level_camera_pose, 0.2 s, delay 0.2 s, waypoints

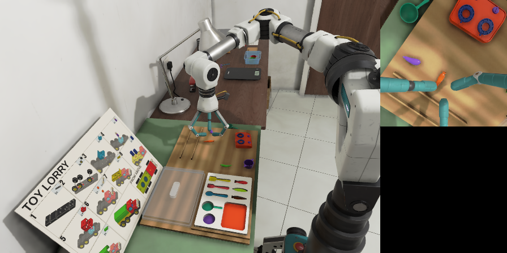R 18 660 831, -1 100 -1, -10 -1 -100, 26, tips 0 -19 167, 17 10 168, -16 10 168. Camera 699, -5 58 81, 100 9 0
R505665458499600499490499400026t500500500i500500500m500500500

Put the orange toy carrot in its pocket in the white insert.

R504666458499600500491500400025i500500499m500500499
